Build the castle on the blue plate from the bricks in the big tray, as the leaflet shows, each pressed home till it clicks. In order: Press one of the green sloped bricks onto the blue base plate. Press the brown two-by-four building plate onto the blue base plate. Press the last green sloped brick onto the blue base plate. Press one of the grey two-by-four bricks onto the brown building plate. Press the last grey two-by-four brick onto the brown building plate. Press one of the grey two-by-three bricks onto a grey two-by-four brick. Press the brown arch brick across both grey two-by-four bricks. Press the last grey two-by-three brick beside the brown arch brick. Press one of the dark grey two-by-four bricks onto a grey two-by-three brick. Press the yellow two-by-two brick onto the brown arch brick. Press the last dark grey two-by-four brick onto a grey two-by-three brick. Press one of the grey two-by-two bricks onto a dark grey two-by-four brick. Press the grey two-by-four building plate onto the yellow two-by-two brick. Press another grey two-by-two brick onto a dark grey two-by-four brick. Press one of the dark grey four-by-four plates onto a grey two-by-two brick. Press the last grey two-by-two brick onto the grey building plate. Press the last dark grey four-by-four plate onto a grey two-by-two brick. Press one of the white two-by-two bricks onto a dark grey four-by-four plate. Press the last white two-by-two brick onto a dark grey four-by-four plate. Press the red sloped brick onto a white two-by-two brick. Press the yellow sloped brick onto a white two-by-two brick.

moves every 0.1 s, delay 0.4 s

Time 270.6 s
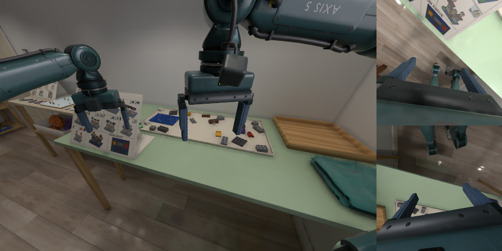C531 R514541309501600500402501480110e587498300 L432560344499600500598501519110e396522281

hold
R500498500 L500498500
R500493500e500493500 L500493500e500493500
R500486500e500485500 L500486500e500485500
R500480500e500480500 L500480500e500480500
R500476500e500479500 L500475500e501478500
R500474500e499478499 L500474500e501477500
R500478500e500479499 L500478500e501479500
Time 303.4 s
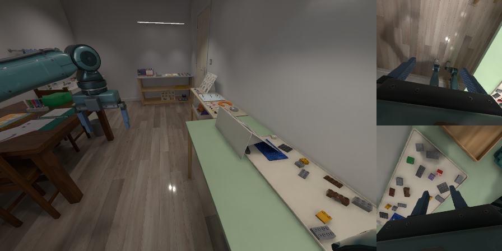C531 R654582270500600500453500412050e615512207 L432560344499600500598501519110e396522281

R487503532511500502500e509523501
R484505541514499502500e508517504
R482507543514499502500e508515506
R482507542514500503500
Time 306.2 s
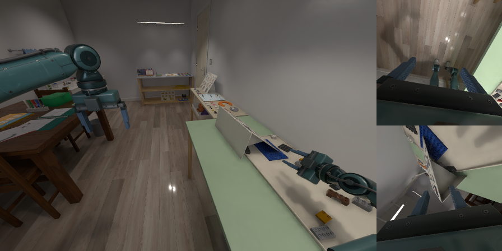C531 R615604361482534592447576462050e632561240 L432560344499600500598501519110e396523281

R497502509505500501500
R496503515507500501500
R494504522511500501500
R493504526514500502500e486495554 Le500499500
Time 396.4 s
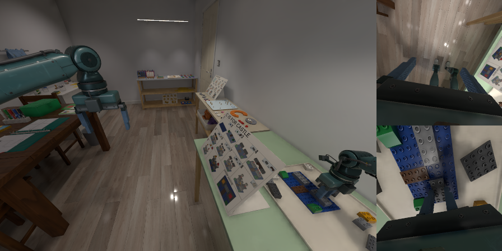C531 R644635331499600500599501514025e631547265 L432561344499600500598501519110e396523281

hold
R500500500
hold
hold
hold
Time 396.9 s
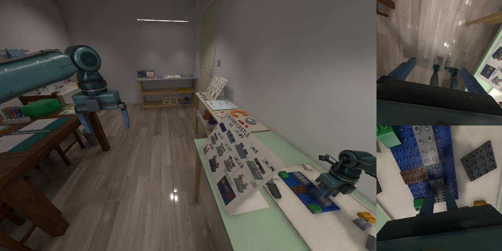C531 R643635331499600500599501514034e631547265 L432561344499600500598501519110e396523281

R500499500
R500497499
R502494497500499499500
R507488488500498499500
R512484478500496500500
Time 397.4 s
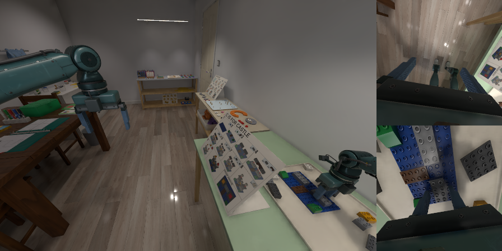C531 R644635331499600500599501514046e631547264 L432561344499600500598501519110e396523281

R517487467500494500500e504501464
R521492459500493500500e503503460
R523497456500493500500e501502460
R523499456500493500500e499499463
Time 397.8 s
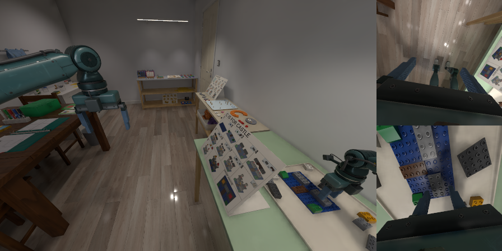C531 R646631327500600500599500516046e632546261 L432561344499600500598501519110e396523281

R524500456500492500500e498500468
R524499456499492500500e496501469
R524499456499493500500e495501471
R523500456500493500500e494500472
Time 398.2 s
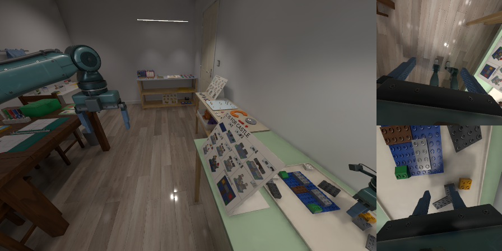C531 R657628307500600501596499528046e634547240 L432561344499600500598501519110e396523281

R523500456500493500500e493499474
R524499456500492500500e493500477
R524499455499492500500e494501481
R523500456499493500500e492502481
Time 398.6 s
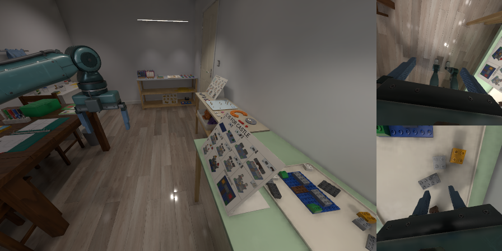C531 R667627287500600500592500539046e631547226 L432561344499600500598501519110e396523281

R522501458500493500500
R521504460500493500500
R516508470500495500500
R510511482499497500500
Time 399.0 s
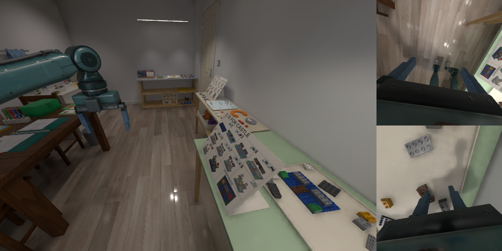C531 R678627268500600500587500549046e628547217 L432561344499600500598501519110e396523281

R505511491499498500500
R501509498
R500506500
hold
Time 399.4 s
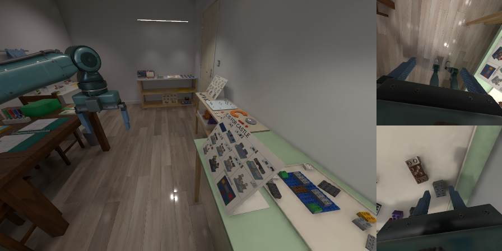C531 R685630254500600500583500556046e627549214 L432561344499600500598501519110e396523281

hold
hold
hold
R500507499
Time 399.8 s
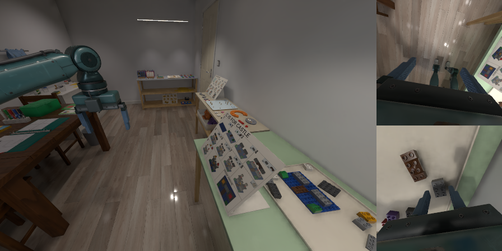C531 R686633254500600500582500557046e627551215 L432561344499600500598501519110e396523281

R501513499500501499500
R501514499e499509501
R500512499e499509501
R500508500
R500504500
R500502500
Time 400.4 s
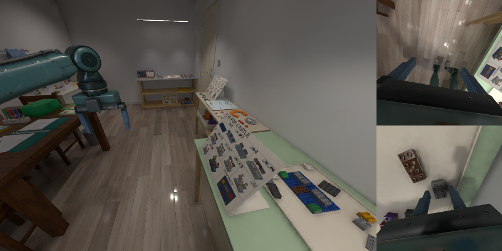C531 R686636254500600500583500556046e628552216 L432561344499600500598501519110e396523281

hold
hold
R500500500500500500460
R500500500500500500460
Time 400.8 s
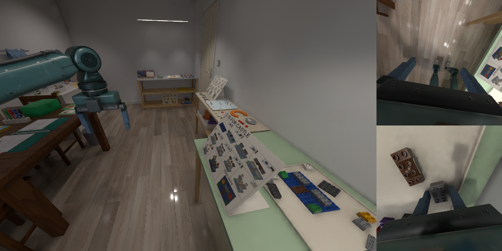C531 R686640253501600500583500556046e627555216 L432561344499600500598501519110e396523281

R500500500500500500460
R500500500500500500466
hold
hold
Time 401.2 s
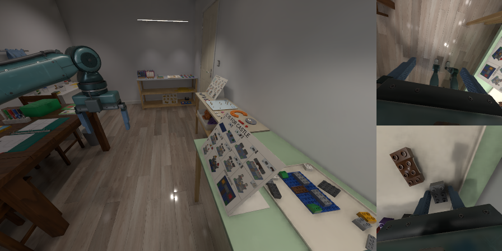C531 R686640253501600500583500556034e627555216 L432561344499600500598501519110e396523281

R500499500
R500493500
R499485501
R496477506500501500500
R492472514500503500500
R487475525500505500500e500487499
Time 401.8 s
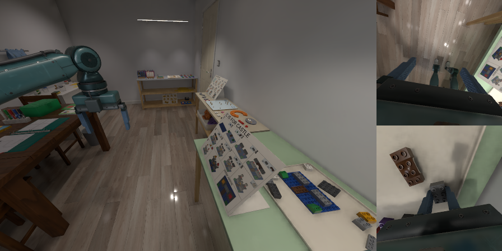C531 R686640253501600500583500556030e627555216 L432561344499600500598501519110e396523281

R481482534501506501500e502493503
R478491542501507501500e504494510
R476496545500508500500e506496515
R475498546500508500500e507497519
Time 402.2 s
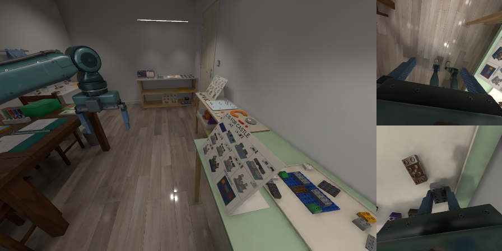C531 R684631257501600500584499554030e627549214 L432561344499600500598501519110e396523281

R475499545500508501500e507500522
R475499545500508501500e507500524
R475500546501508500500e507500527
R475499546501507500500e506500528
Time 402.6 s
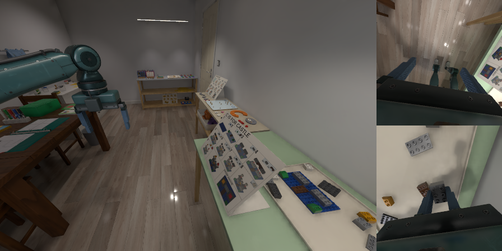C531 R674625274501600500589499545030e629546218 L432561344499600500598501519110e396523281

R475499545500507500500e505501532
R475499545500508500500e504501534
R476499545501508500500e502501535
R477501543501508500500e501500536
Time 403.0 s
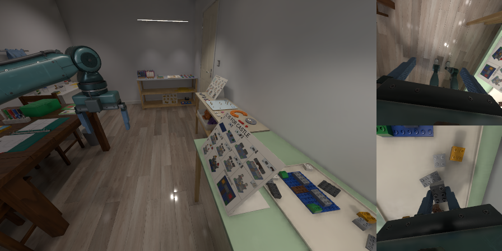C531 R663625294500600500594500534030e632546229 L432561344499600500598501519110e396523281

R478504540500507500500e498501537
R483508531500505500500
R490510520501504500500
R495511509
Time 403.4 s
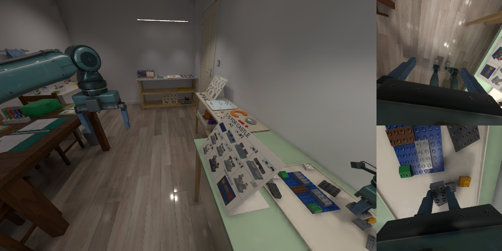C531 R652624314500600500597500522030e634546244 L432561344499600500598501519110e396523281

R499509502
R500506500
R500502500
hold
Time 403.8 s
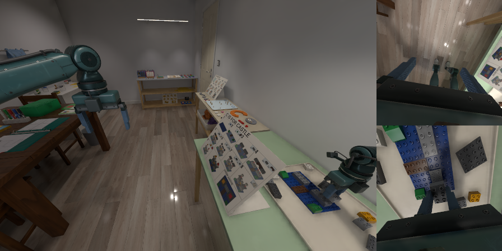C531 R644627328500600500599500514030e633546258 L432561344499600500598501519110e396523281

hold
hold
hold
hold
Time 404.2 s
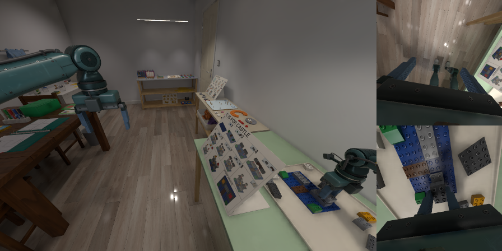C531 R644630328500600501599500513030e633546259 L432561344499600500598501519110e396523281

R501504501498500500500
R501507502497500500500
R500506502
R500504500
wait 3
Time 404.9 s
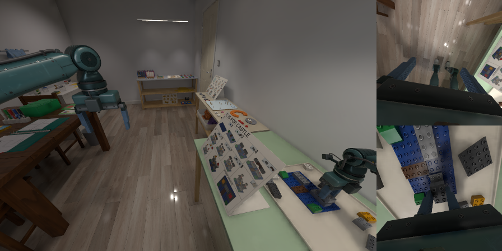C531 R644632329500600498599500513030e632546262 L432561344499600500598501519110e396523281

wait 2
R500504500
R500508500
R500511500
R500513500
hold
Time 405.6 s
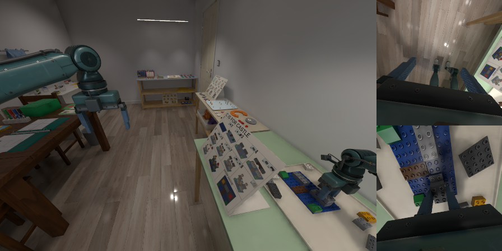C531 R644633329500600498599500513030e632547262 L432561344499600500598501519110e396523281

hold
R500506500
R500501500
R500500500
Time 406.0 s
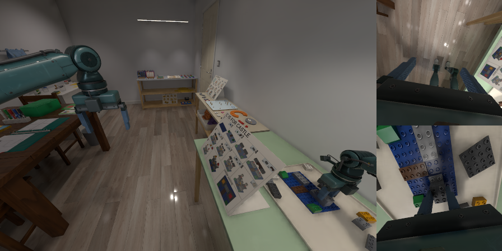C531 R644634330500600499599500513030e632547264 L432561345500600500598500519110e396523281

hold
hold
hold
R500500500500499500515
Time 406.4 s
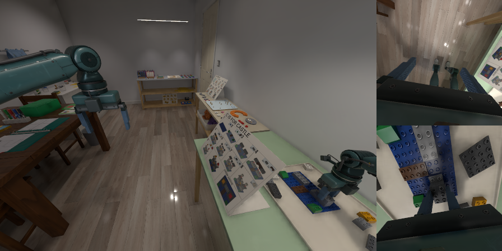C531 R644633329500600498599500513030e632547263 L432561344499600500598501519110e396523281

hold
hold
hold
hold
R500497499
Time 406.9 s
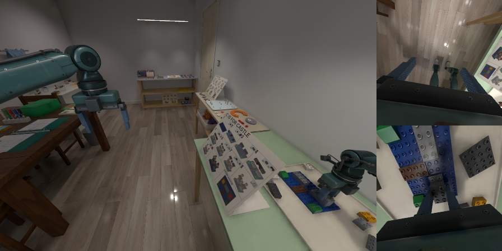C531 R644633329500600499599500514036e632547263 L432561344499600500598501519110e396523281

R501493498501499500500
R503485492501497500500
R506479482501495500500
R510481470500493501500
R514487460500491501500e501500458
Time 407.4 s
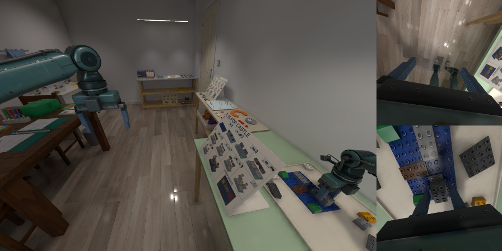C531 R644633329500600498599500514045e632547262 L432561344499600500598501519110e396523281

R516493454500489500500e500501455
R516497453500489500500e497500456
R516498452499489500500e495499460
R516499452499489500500e493498462
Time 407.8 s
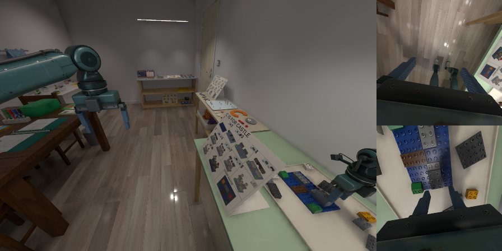C531 R647625321500600500598500521045e634545251 L432561344499600500598501519110e396523281

R516499453500489500500e491497463
R516498453500489500500e490497466
R517499452499489500500e488498468
R517501453499489500500e488499471
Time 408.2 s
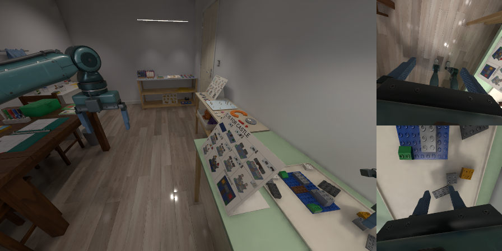C531 R655623297500600500592500540045e632545227 L432561344499600500598501519110e396523281

R515506456499489501500e489500476
R513512461500490501500e492501482
R510517473500493500500e494505489 Le500500500
R505519486e498507497
